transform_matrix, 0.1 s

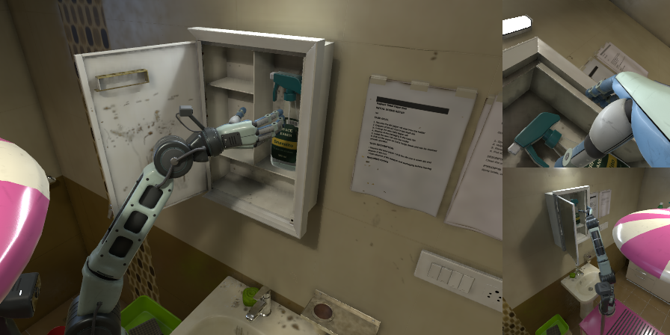R 626 -115 823, 98 5 19, 3 -99 10, 81, tips 12 -9 103, 18 87 105, 3 88 105, -10 89 102, -23 85 87. Camera 29 -513 1084, 71 51 -49, 58 -82 0
matrix: -0.194 0.032 0.980 0.626 0.090 -0.995 0.050 -0.115 0.977 0.098 0.191 0.823; gripper: 0.081; thumb: 0.012 -0.009 0.103; index: 0.018 0.087 0.105; middle: 0.003 0.088 0.105; ring: -0.010 0.089 0.102; little: -0.023 0.085 0.087

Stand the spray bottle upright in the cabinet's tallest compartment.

matrix: -0.192 0.029 0.981 0.600 0.091 -0.995 0.047 -0.118 0.977 0.098 0.189 0.826; thumb: 0.012 -0.011 0.104; index: 0.018 0.089 0.104; middle: 0.003 0.089 0.105; ring: -0.010 0.090 0.103; little: -0.023 0.087 0.086
